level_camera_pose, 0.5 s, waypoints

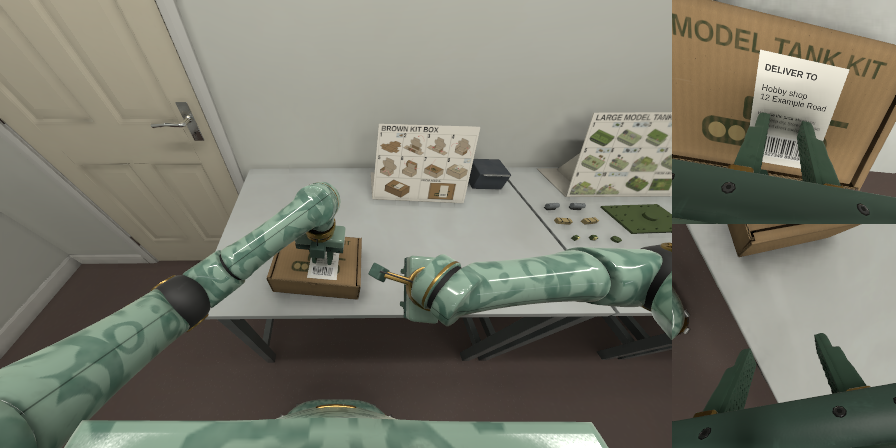R 157 473 225, 4 90 44, 10 -44 89, 60. L -37 507 323, -1 100 3, 99 1 -12, 29. Base. Head 0 49. Camera 1400, 0 75 66, 100 0 0
R539618306504590544510456589060 L491627331499600503599501488029 B500500500 E500500

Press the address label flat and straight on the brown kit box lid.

L490628326499600503599501488029
